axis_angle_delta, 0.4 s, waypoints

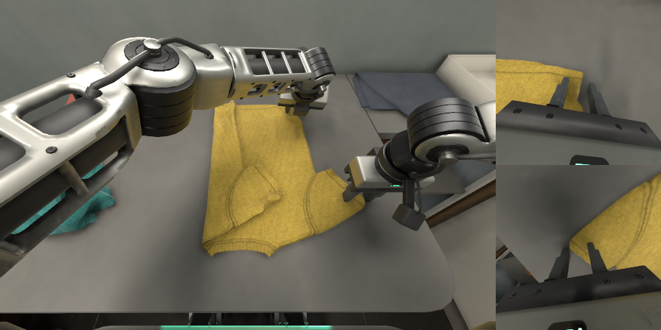R 321 -229 795, 14 1 -99, -1 100 1, 34. L 600 -139 799, 54 -7 -84, -14 -99 -1, 36. Base. Head 0 53. Camera 114 0 1171, 61 0 -79, 0 -100 0

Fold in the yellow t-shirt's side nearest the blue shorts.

right position: 0.0 0.4 -0.2; rotation: -0.97 -0.17 -0.17 0.5; gripper: 2.7
left position: 0.2 0.3 -0.1; gripper: 2.8
base: 0.0 0.0 0.0
head: 0.1 0.0
